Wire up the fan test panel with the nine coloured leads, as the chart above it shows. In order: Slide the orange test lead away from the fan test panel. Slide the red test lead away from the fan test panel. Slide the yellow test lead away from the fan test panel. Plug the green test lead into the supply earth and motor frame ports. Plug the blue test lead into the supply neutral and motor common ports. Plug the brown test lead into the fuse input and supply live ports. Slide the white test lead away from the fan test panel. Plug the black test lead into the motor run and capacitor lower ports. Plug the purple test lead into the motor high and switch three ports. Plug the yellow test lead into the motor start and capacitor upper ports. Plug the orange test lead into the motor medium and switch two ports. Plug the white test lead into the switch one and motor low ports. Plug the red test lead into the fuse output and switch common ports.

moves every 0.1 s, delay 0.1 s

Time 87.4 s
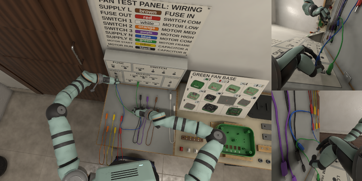C569 R503773325496577564400500494010t515524591i515556592m505536563e594721272 L467764368542581540409534525000t521468589i520451593m505462553e408699298

L500498501t498491496i498513492
L499498504t498492497i500510494m500500499
L499499506t499490495i502512493
L499500507t499488494i503513493
L499501506t499487492i504515491
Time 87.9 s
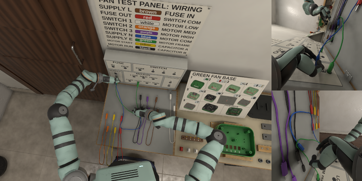C569 R503772324496576564400500494010t515524591i515556592m505536563e594721272 L467763369542581540410534526000t522467588i515451592m505462552e409700299

Lt499485491i504517489
Lt499484490i505518488m500500501
hold
hold
L500498500t499488493i503515491
L500498499t500496498i501506498
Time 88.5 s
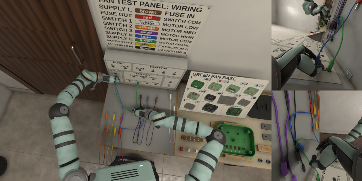C569 R503772324496577564400500494010t515524591i515556592m505536563e594721272 L467764370542581540410534526000t521467588i515451592m505462553e410701299

Lt500501500i500499500
L500498497t500501500
L499498490t500501500i500498500
L499498482t500501500
L498497480i500499499
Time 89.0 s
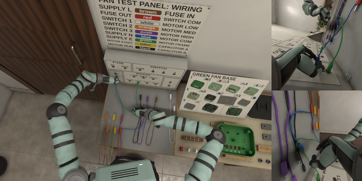C569 R503773325496577564400500494010t515524591i515556592m505536563e594721272 L467764367542581541409534525002t521469589i515448593m505462553e406698297

L498496483t499501500
L499498490t497502501m500501504
Lt495503501m500502506
L501499499t495503501m500501506
Lt496502501m500500505
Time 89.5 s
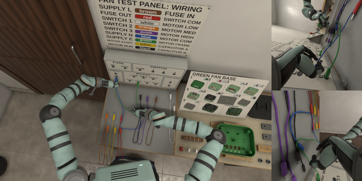C569 R503773325496577564400500494010t515524591i515556592m505536563e594721272 L466764362542581540409534525004t517472590i515447592m505463558e403697296

Lm500500504
Lt499501501
Lt499495500i500505500
L500498500
Li501505500
L500499500t500497500i501505500
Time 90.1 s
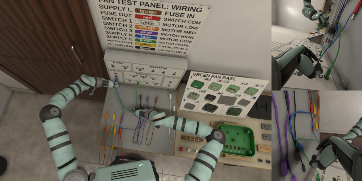C569 R503773325496577564400500494010t515524591i515556592m505536563e594721272 L466763363542581540409534525000t514469590i515451592m506464562e403697296

L501498500i501505500
L501498500t500498500i500505499
Lt500497500i500505499
L500498500t500496500i501505499
L501498501
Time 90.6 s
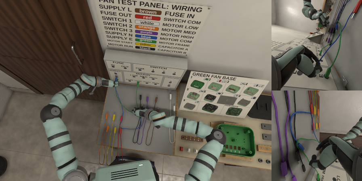C569 R503772324496577564400500494010t515524591i515556592m505536563e594721272 L466763363542581540409534525000t515467591i516456593m506464562e403697296

Lt501493496i502508495m500500499
L501499503t502485490i503515488m500500497
L501500505t504479484i505520482
L502500507i505519483m500500497
L502500510i505519484m500500497
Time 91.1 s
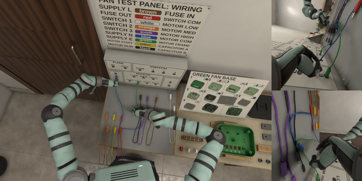C569 R503772324496576564400500494010t515524591i515556592m505536563e594721272 L466764364542581540410534525000t515467590i516457592m506463559e404698296

L503500512t503480486
L503501512m500500497
L502502509
Lm500500497
hold
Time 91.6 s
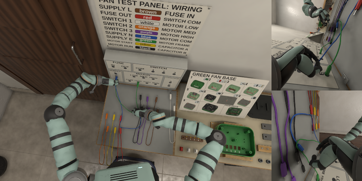C569 R503772324496576565400500494010t515524591i515556592m505536563e593721273 L466764365542581540410534525000t515466590i516457591m506463555e406700298

hold
R500505501 Lt503480487m500499499
R499509500 L503500508m500499499
R498513500
R497516500
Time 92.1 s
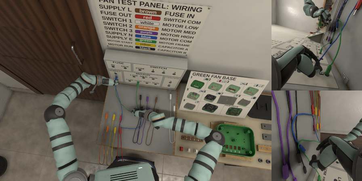C569 R502776324496576564400500494010t515524591i515556592m505536563e593724273 L466764366542581540410534525000t515467590i516457591m506462553e406700298

R498516500
R498516500
R498515501
R498512501
R497508501
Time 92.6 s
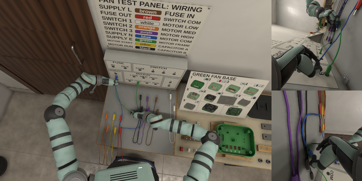C569 R500784323496576564400500494010t515524591i515556592m505536563e591731273 L466764366542581540410534525000t515467589i516457591m506462553e406700298

R496505501
R496503501
R498501501
R500500501
hold
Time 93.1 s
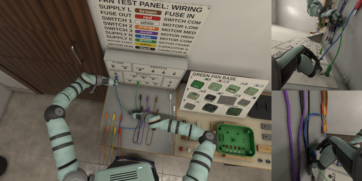C569 R498786323496576564400500494010t515523591i515556592m505536563e589733273 L466764366542581540410534525000t515467589i516457591m506462553e406700298

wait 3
R501500502
R502501504
hold
hold
R501501501500499500500
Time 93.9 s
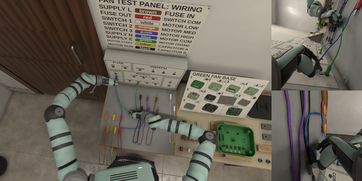C569 R499786324496576564400500494010t515523591i515556592m505536563e589733273 L466764366542581540410534525000t515467589i516457591m506462553e406700298

Rt500505500i501495500
hold
Ri500495500
Ri500495500
Rt500498500i500499500
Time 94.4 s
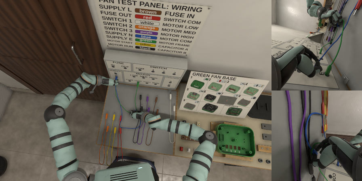C569 R498786324496576564400500493003t514528591i515551592m505536563e589733273 L466764366542581540410534525000t515467590i516457591m506462553e406700298

Rt501501498i501496498m500500499
Rt501503498i501495498m500500498
Rm500500497
hold
Rt501504499i501495498m500500498
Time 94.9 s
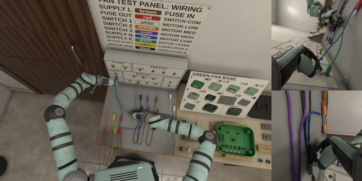C569 R498786324496576564400500493003t515527590i515549592m505536560e589733273 L466764366542581540410534525000t515467590i516457591m506462553e406700298

R501501502t501505498m500500497
Rt501506498i501494497
R501501504t501507497i501493497m500500497
R499501506
R497500508t501508496i501492496m500500498
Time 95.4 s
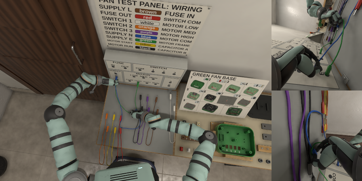C569 R498786325496576565400500493002t515527590i516548591m505536556e588732274 L466764366542581540410534525000t515467590i516457591m506462553e407700298

R494500511t501509496m500501498
R492501515
R491501517t501507497i501493497m500501498
R490501517t501508497i501492496
R490501517t502509496i502492496
